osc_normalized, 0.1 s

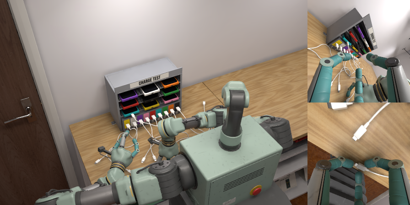R 352 53 3, 0 0 -100, 12 -99 0, 28, tips 0 -22 133, 20 12 133, -19 11 133. L 436 208 171, 82 -58 -1, 1 0 100, 44, tips 0 30 146, 26 -15 147, -26 -15 147. Base. Camera -544 495 1253, 69 -30 -66, -42 -91 -3

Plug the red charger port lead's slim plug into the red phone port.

[0.000, 0.000, 0.000, 0.000, 0.000, 0.000, 0.71, 0.000, 0.000, 0.000, -0.001, -0.008, 0.000, 0.009, -0.005, 0.000, 0.000, 0.000, 0.000, 0.000, 0.000, 0.000, 0.38, 0.000, 0.000, 0.000, 0.000, 0.000, 0.000, 0.000, 0.000, 0.000, 0.000, 0.000, 0.000]
